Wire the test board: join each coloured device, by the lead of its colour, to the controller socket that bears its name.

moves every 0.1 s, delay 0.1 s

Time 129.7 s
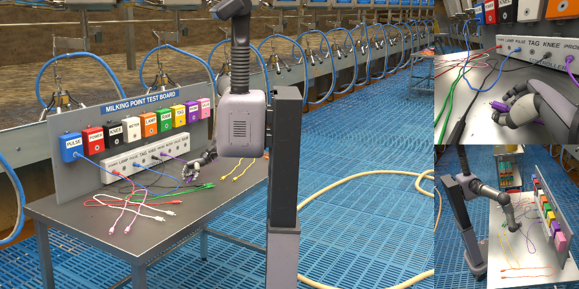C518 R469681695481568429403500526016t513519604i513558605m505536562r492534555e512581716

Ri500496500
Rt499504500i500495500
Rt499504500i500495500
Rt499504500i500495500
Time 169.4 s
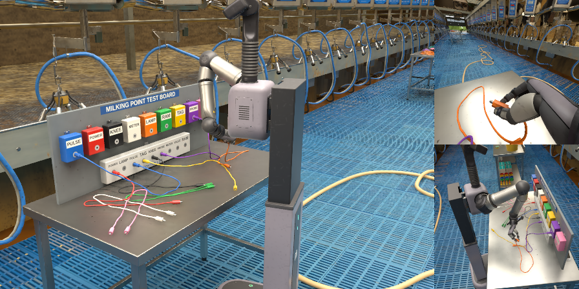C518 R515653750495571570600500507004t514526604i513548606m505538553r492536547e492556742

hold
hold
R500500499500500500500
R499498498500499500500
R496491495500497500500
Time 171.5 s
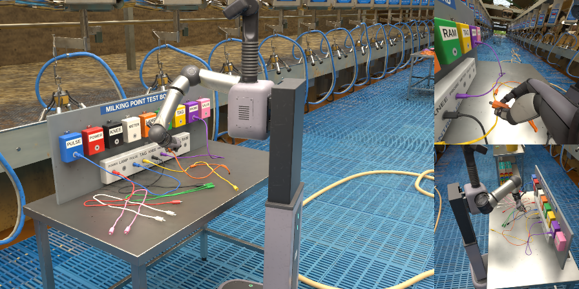C518 R441652698463574556585504552004t513527604i513548606m505538553r492536547e473569702

R447524466487481517500e494534502
R446524470486481517500e496534506
R445524474485482516500e497533504
R446522482486483513500e498527502
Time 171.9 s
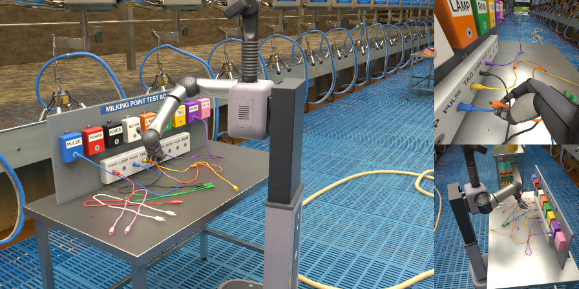C518 R424659688441573535571526565004t513527604i513548606m505538553r492536547e471582702

R450519491488485511500
R460513501492489507500
R471507508496493505500
R484503508498496503500
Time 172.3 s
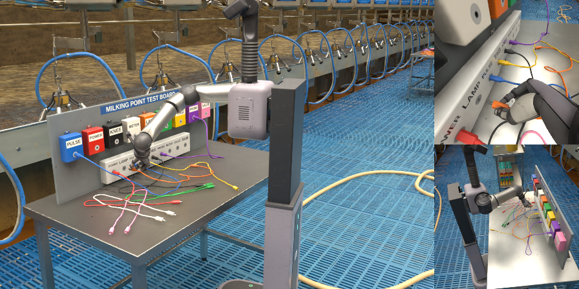C518 R408665686431570518559540570004t513527604i513548606m505538553r492536547e471588702

Rt504523491i504478490
Rt504516495i503485494
Rt503513496i502488495
R500499500
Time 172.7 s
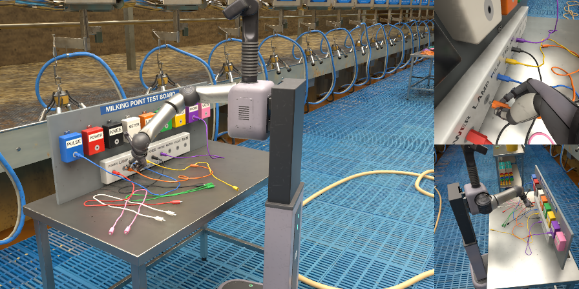C518 R406665687430569516557541571004t514526605i515548606m505538553r492536547e471588703

R500499501i501487495
R500501503501501502500
R499502505502502503500
R498502505
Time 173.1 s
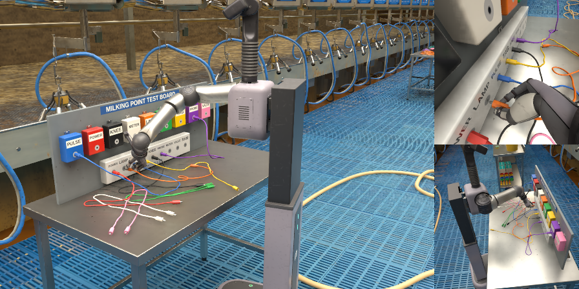C518 R406665688429568518557541571004t514527604i513549606m505538553r492536547e471589703

R497501504502501501500
R496500503
R497499502
R496499502i502485494
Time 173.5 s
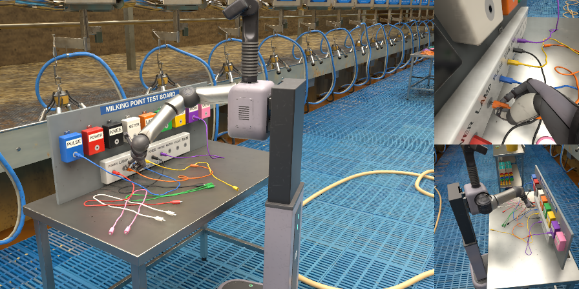C518 R405666689428567520557541571004t513527604i513549606m505538553r492536547e471590702

R496499502t503516495i503483493
Rt504518494i504480492
R497499501t504521492i504478490
Rt505523491i505476488
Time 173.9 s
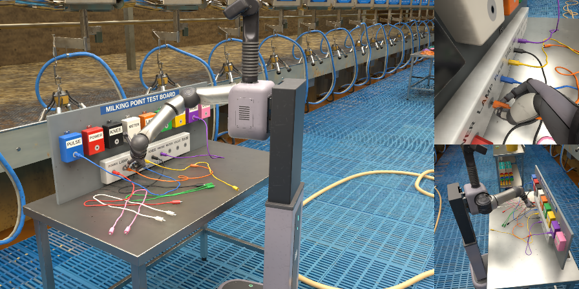C518 R404666689429567520557540571004t513527604i513549606m505538553r492536547e471590702

Rt505525490i506474487
hold
R497499502t505527488i506472485
R495499503t505528487i506471484
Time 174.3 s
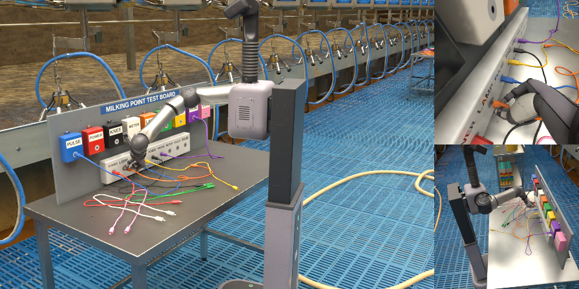C518 R404666689429567520557540571003t513527604i513548606m505538553r492536547e472590702

R493498504
R491497504
R490497505
R490498505
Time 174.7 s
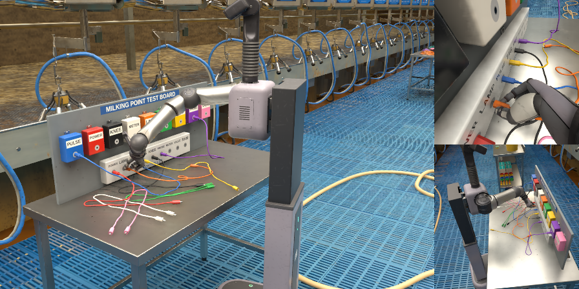C518 R404665690429568519558540571003t513528604i513549606m505538553r492536547e472591701

R490498505
R490498505
Rt503527487
R494500504
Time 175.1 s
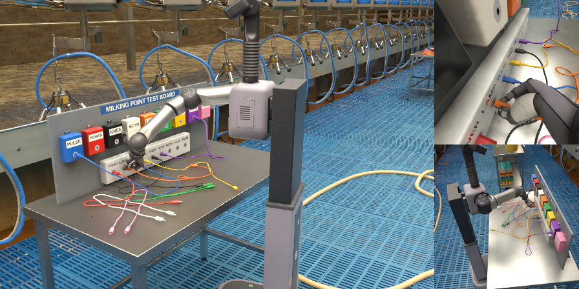C518 R403665690429568519558540571002t511530603i513550606m505538553r492536547e472591701

R497500503
R498500502
hold
hold
